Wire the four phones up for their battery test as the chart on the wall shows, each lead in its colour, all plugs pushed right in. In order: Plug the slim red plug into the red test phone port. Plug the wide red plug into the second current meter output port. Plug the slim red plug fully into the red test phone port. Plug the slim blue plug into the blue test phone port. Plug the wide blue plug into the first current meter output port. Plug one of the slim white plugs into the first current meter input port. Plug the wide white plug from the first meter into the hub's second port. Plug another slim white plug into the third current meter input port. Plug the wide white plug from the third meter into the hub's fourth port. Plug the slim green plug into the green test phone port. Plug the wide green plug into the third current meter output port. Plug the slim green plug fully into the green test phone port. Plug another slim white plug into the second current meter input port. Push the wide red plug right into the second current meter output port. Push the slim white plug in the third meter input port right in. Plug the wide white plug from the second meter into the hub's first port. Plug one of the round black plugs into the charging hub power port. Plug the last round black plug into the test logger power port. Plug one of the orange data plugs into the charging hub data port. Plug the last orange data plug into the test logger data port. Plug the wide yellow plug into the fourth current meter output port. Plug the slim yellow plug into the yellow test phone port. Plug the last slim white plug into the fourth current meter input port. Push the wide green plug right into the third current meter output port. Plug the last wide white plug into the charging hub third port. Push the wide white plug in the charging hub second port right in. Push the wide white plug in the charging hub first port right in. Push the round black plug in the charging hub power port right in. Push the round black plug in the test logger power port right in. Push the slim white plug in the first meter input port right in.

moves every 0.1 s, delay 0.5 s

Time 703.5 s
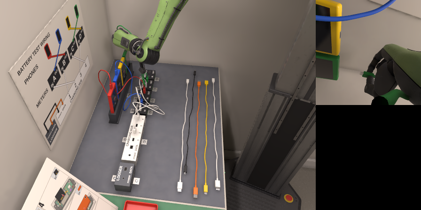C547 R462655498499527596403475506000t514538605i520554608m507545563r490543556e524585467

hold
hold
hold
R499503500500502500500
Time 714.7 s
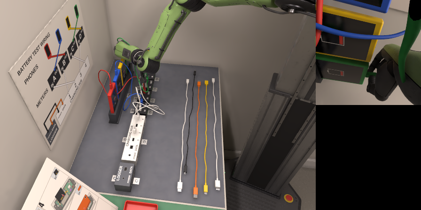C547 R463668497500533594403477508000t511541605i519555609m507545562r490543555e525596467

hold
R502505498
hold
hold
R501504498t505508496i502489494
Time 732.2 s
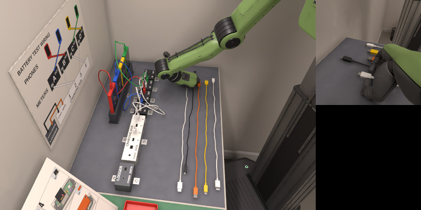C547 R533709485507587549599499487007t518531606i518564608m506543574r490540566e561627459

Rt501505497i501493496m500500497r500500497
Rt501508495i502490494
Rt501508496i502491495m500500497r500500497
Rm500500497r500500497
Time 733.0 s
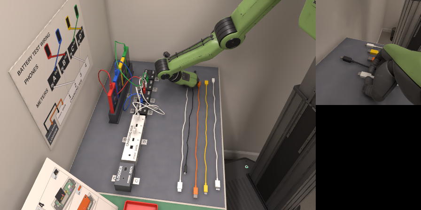C547 R534709485507587549599499488001t518535606i518558608m506543572r490541564e561627459

hold
R499499500t501508496m500500497r500501497
R496491501503503500500
R492483503506506502500t501507497i502492496m500501498r500501498
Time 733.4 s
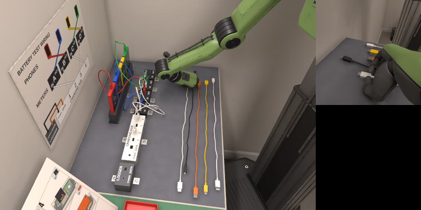C547 R533709485507587549599499488001t518535606i519558608m506543568r490541561e561627459

R487484502508505511500t500504498i501494497r500501498
R485489500508503520500t500503499i501495498m500501500r500501499
R486492495506502526500t500504498i501494497
R487492491503501529500i501495498r500500501
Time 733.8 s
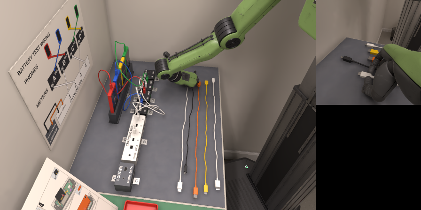C547 R533709485507587549599499488001t518535606i518558608m506543565r490542558e561627459

R488492485500500529500i501495497
R488490481498500529500t501506498i501494497
R488487478495501529500t500506497i501493496r500500499
R489484475493501529500t500507497i501492496m500501499
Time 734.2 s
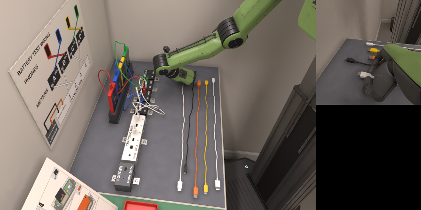C547 R528703486497582557597516482001t518534606i518558608m506544563r490543556e566628462

R490480473491501528500t501508496i502491495
R491477471489501527500t501509496i502491495
R492475470488501526500
R492472469486501526500
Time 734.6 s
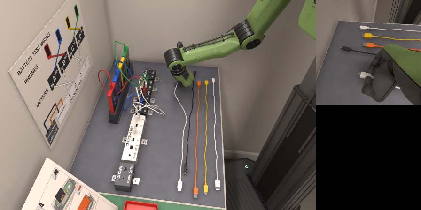C547 R521699480465573558581555481001t518534606i519558608m506544563r490543557e583632465

R492469469485501525500
R493466469484500525500
R493464470483500524500
R494462471482501523500
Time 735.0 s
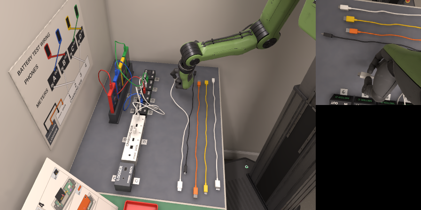C547 R515690469438559551552580470002t518535606i519558608m506545563r490543556e598632468

R495460472482500523500
R496459474481500523500
R497458476481500523500
R499457478481500522500
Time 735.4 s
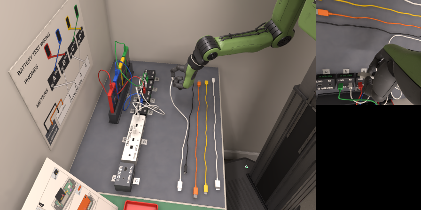C547 R511676455419542541520585451002t518535606i519558608m506545563r490543556e610631468

R500456481481499522500
R501458484481499522500
R502467489485499517500
R501479494491499511500
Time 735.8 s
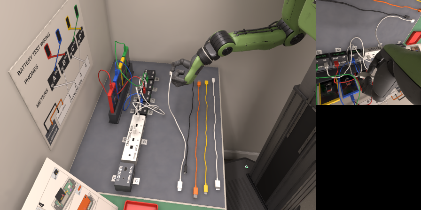C547 R508658443409523533492571430002t518535606i519558608m506545563r490543556e620629468

R500490498496499506500t501508496
Rt500505498i500494497
R500500500t500504498i500495497
R500500499500500500500m500499501r500500501
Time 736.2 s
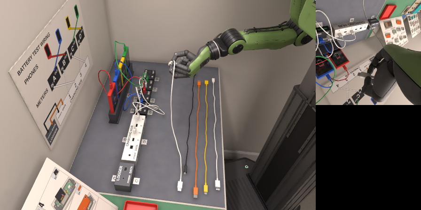C547 R508639434405501530473542413002t518535606i519558608m506545563r490543556e628627465

hold
hold
R500500500
hold
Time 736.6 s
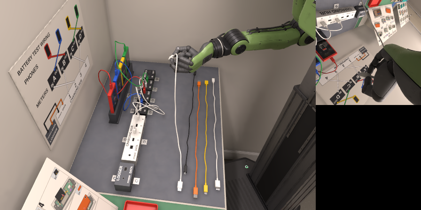C547 R508633433405494529470531410002t518534606i519558609m506545563r490543556e629627465

B500500504
B498500517
B496500535
B494500551
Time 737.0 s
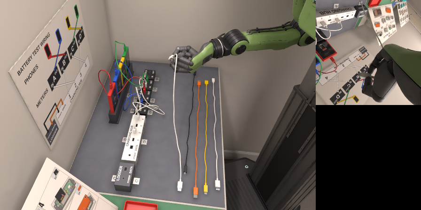C547 R508633433405494529470531410002t517534606i518558608m506544563r490543556e629627464

B494500562
B493500567
B493500565
B494500557
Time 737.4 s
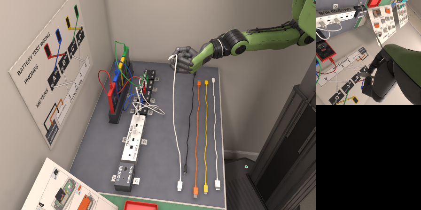C547 R508633431404494528472531409002t517534606i518558608m506544563r490543556e629627465

B495500545
B497500528
B499500511
hold
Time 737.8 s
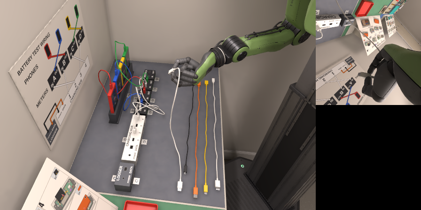C547 R508633411401494511488531406002t517534606i518558608m506544563r490543556e621627465

hold
hold
hold
hold
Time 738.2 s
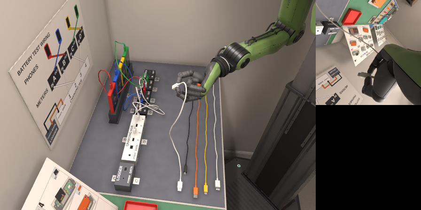C547 R510633396400494497501531405002t517534606i518558608m506544563r490543556e615627465

hold
R500501500
R500506500e500507500
R500514500e500515500
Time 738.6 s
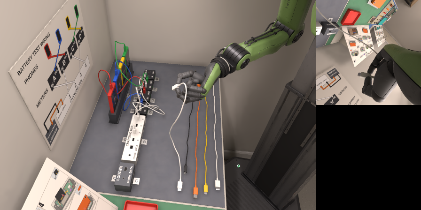C547 R510633396400494497501531405002t517534606i518558608m506544563r490543556e615627465

R500518500e500519499
R500516500e500517499
R500509499e500510499
hold
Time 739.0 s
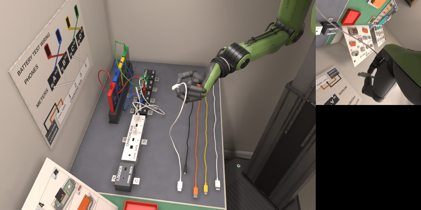C547 R510633396400494497501531405002t517534606i518558608m506544563r490543556e615627465

hold
R500500500
hold
hold
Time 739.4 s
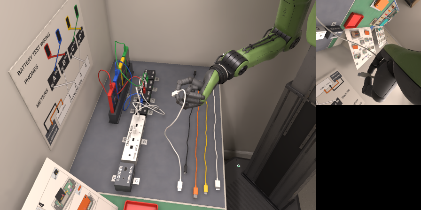C547 R510640396400494497501531405002t517534606i518558608m506544563r490543556e615633465

R499506501502499503500
R496515503505497507500
R494526508509496511500
R492534514512494515500
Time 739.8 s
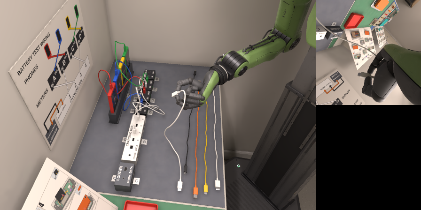C547 R510640396400494497501531405002t517534606i518558608m506544563r490543556e615634465

R493538521514493518500
R496537526513493518500m500500501r500499501
R499535531513494518500t501506498i501494497
R501532536512494517500i501493496m500501500r500500499
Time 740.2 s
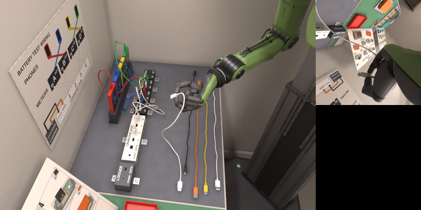C547 R509644397401487494501536407002t517534606i518558608m506544563r490543556e614634466

R502528541511494517500t501507497
R504524545510494516500t501508496i502492495m500500499
R505520549509494515500t501509496i502491495m500500499
R507516554507494514500
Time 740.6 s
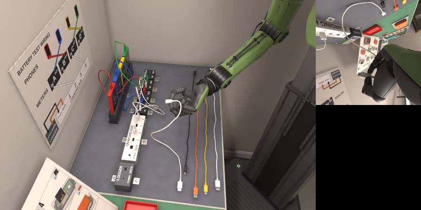C547 R507659406409465480498553415002t517534606i518557608m506544564r490542557e607632474

R507510557505494511500
R506505559504494507500
R502501559500494500500
R498498556495494492500
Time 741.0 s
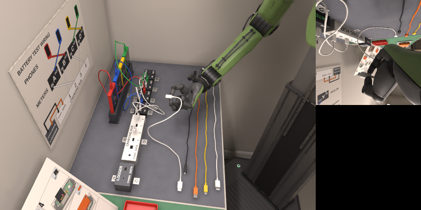C547 R509670424422448464491565425002t517535606i519557608m506545563r490543556e600629482

R493499540491496484500
R489503521489498478500
R487507506488501475500
R486509497488502474500t501506498i501493497
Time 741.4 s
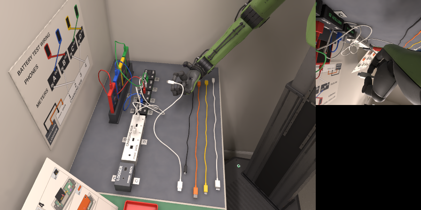C547 R512673449434442453490570429001t517535606i519557608m506545563r490543556e592624489

R487510492487503475500t500504498i500495497
R488511489488504475500t501505498i501494497
R489511486488505475500i501495497
R490511485488505475500i501494497
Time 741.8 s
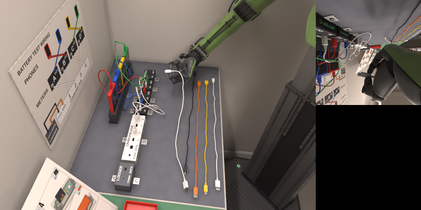C547 R508674464423454456510560420002t517535606i519558608m506545563r490543556e585619493

R491510484488506475500
R492509483488507476500
R493509483488507476500t500507497i501493496
R493508483488508476500t500506498i501494497
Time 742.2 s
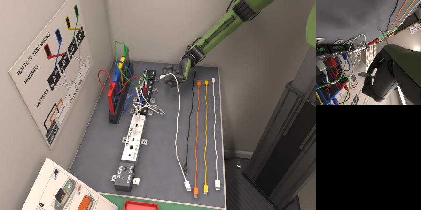C547 R502679460408479466524537410002t517534606i519558609m506545563r490543556e584619494

R492507485489509476500
R492506488490510476500t501505498i501495497
R491504497494509481500m500500501r500500501
R491503506498506488500
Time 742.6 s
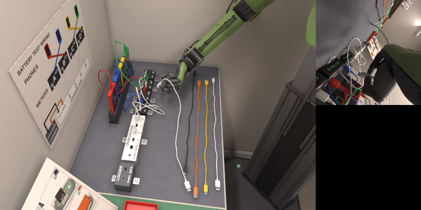C547 R498685454403508476524511404002t518534606i518557609m506545563r490543556e584619493

R493502508500504494500
hold
hold
hold
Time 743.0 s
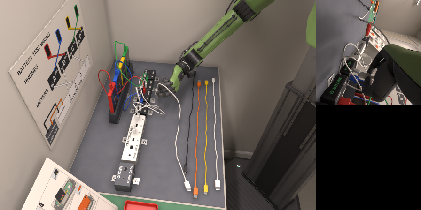C547 R495689449409538486510489401002t517534607i518558609m506545563r490543556e584619493

hold
R500500500
R501501500
hold
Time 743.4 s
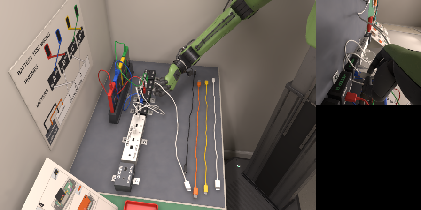C547 R492690451412546490505488401002t518534607i518558609m506545564r490543557e582618495

R501500500
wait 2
R491504497507506495500
R484507496512513491500
R484506496509511494500
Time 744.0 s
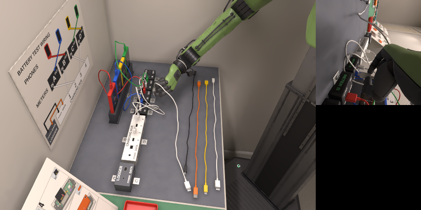C547 R493690451411545490505488401002t518534606i518558609m506545564r490543557e582618494

R487506498503506500500t500506497i501494496
R489504501501503502500t500505498i501494497
R490502501500502502500i501495497
R491501501
R491500501500502501500
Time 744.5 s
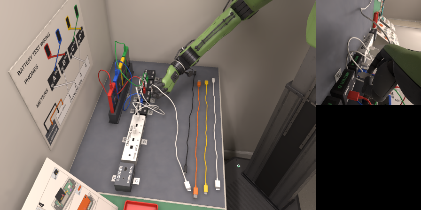C547 R489692451414551502495497400002t518534607i518558609m506545564r490543557e581618494

R492500501500501501500
R494500500500501501500
hold
hold
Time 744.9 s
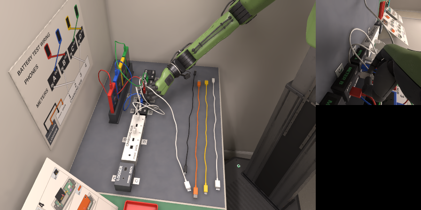C547 R484694451414551509489500401002t518534606i518558609m506545564r490543557e580621491

hold
R500501501496500500500
R500502502493500500500
R500502501494501500500
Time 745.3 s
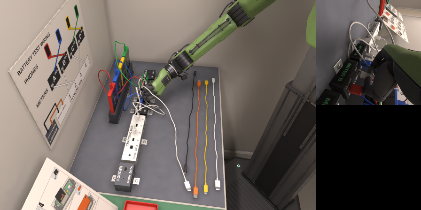C547 R481694452414549511487499401002t517534606i518558609m506545564r490543557e578622489

R500502500
R499502499
hold
Ri501494497
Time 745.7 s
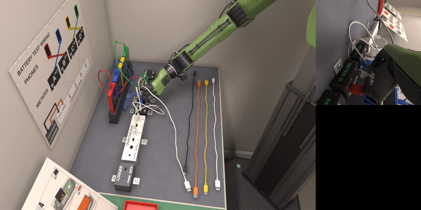C547 R481694452414550509487496401002t517534606i518558609m506545564r490543557e578623488

R500501501t501506497i501493496
R501501501t502507497i502492496m500500499
R502501502t502508496i502491495r500500499
Rt502509496
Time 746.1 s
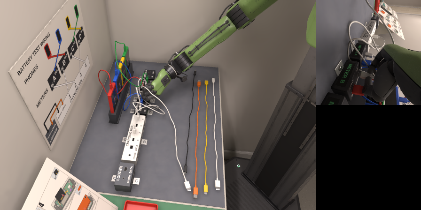C547 R481695452414550508486492401002t517535606i518558609m506545564r490543557e577623487

Ri501490495
R500501500
R499502500
hold
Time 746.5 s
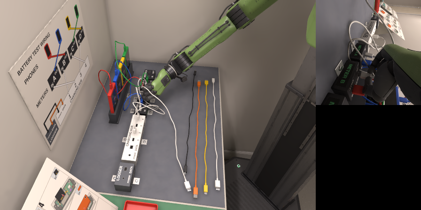C547 R481695452414550508486492401002t517535606i519558609m506545563r490543557e577624487

R500502500
hold
hold
R500500501
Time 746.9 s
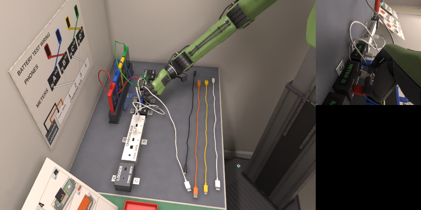C547 R481695452414550508486492401001t517535606i518558609m506545563r490543556e578623487

R500499501
R499498499
R499498498t501507497i502492496
R499499498t501504498i501495497
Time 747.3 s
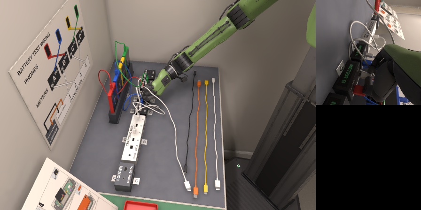C547 R481695452414550508486492401001t517535606i518558609m506545563r490543556e578624487

R500501499m500500501r500500501
R500501499
R499501499t501506498i501494497
R500501500t501507497i501493496
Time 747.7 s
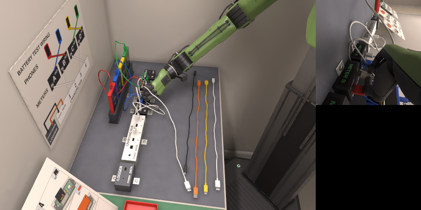C547 R481695452414550508486492401002t517535606i518558609m506545563r490543556e578623488

R501502501t501508497m500500499r500500499
Rt501509496i502492495
Ri502491495
R500502500t502510496
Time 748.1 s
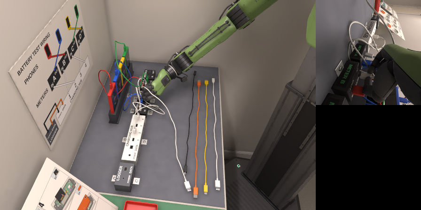C547 R481695452414550508486492401002t517534606i518557609m506545563r490543557e578624487

hold
R499503500
hold
hold
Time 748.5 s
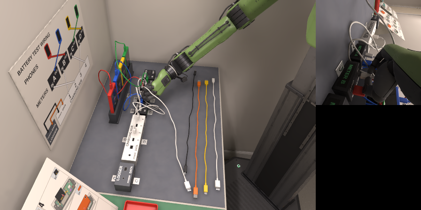C547 R481695452414550508486492401002t517534606i518557609m506545563r490543556e578624487

hold
R499501501500500500500
R499499501498500500500
R499498501495500500500
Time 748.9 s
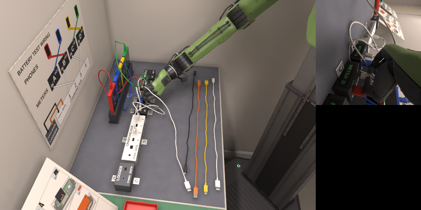C547 R481695452414550508486492401002t517534606i519557609m506545563r490543556e578624487

R499498500493500500500
R500500500495500501500
R500501500497500501500
R499501500498500501500t501508496
R499501500t501505498i501494497
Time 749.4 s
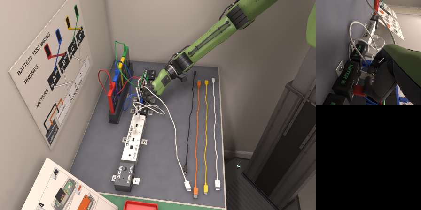C547 R481695452414550507486490401001t517535606i519557609m506545563r490543556e577624487

Rt501506497i501493496
R501501501t501507497i501492496
Rt501508496i501491495
Rt501509496
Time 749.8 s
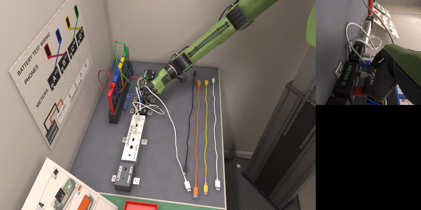C547 R481695452413550503487483402001t517535606i519558609m506545563r490543556e577624486

R500501501i502490494
R499501500
R499502500
hold
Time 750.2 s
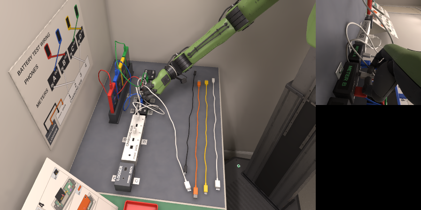C547 R481695452413549502487482403002t517534606i519557609m506545563r490543556e577625486

R500502501
hold
hold
R500500501
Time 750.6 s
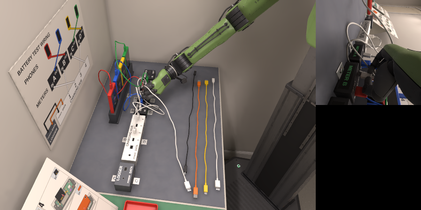C547 R481695452413549503487482403001t517535606i518557609m506545563r490543556e577625485

R500499501
R499498501501500499500
Rt501507497i501493496
R499499500501500500500t501508496i501492495
R499501500t501509496i502491495
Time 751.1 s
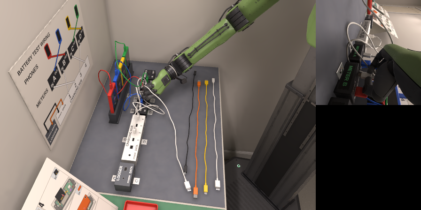C547 R481695452413549503487482403001t517535606i519557609m506545563r490543556e577625485

R499501500501500501500t501508496i502492495
Rt501509496i502491495
R500501500i501490494
R501501501
